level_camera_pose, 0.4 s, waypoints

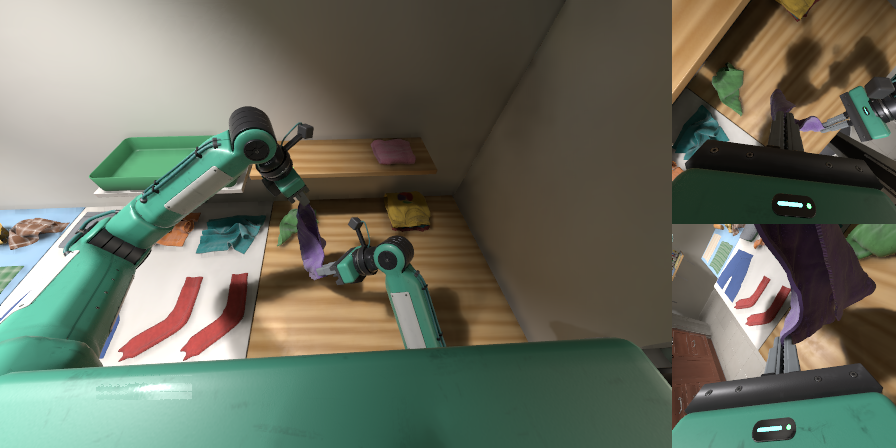R -36 548 275, -77 62 13, 49 45 75, 3. L -82 401 395, 28 94 20, 54 2 -84, 3. Base. Head -3 52. Camera 793, 0 79 62, 100 0 0
R491637319423562513549545575003 L480600349528594520554502416003 B500500500 E500500

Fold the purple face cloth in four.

R498631315437576515568544558000 L487603353526595516575491434001
